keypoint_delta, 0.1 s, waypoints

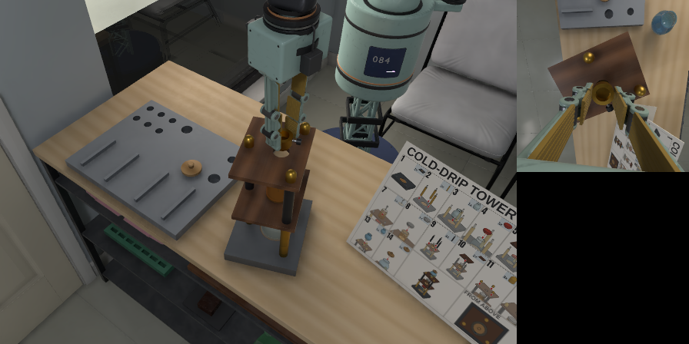R 55 593 647, 0 100 0, 73 0 69, 40. Base. Camera 1774, 1 74 67, 100 -1 0

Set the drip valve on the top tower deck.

R499505500508500507494500493 B500500500
